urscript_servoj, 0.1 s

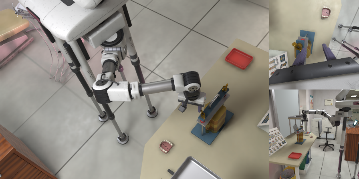R joints 48 112 -85 99 -68 92 -67, 734 39 1061, 0 -1 -100, -87 -48 1, 56. Torso joints 643. Base. Camera 1197 -423 2298, -50 23 -84, 65 74 -18
servoj([0.8363, 1.9520, -1.4755, 1.7254, -1.1821, 1.6079, -1.1636])
rq_move(126)
set_torso([0.643])
set_base([0.000, 0.000, 0.0000])

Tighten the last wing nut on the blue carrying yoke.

servoj([0.7852, 1.9507, -1.4888, 1.6882, -1.1838, 1.6094, -1.1535])
rq_move(125)
set_base([0.000, 0.000, 0.0001])
